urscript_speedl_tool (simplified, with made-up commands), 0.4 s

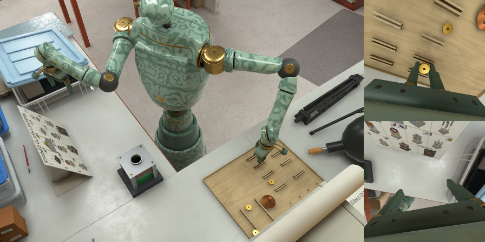R -611 1021 1065, 0 100 0, -87 0 50, 110. L 363 1286 807, 1 100 0, -72 0 -69, 25. Base. Camera 2142, -2 77 64, 100 2 0

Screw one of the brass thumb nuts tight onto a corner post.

right: speedl(in_tool([0.000, 0.000, 0.000, 0.00, 0.00, 0.00]), a=5)
right: rq_move(0)
left: speedl(in_tool([-0.169, 0.221, -0.091, 0.00, 0.00, -0.47]), a=5)
left: rq_move(255)
set_base([0.000, 0.000, 0.000])
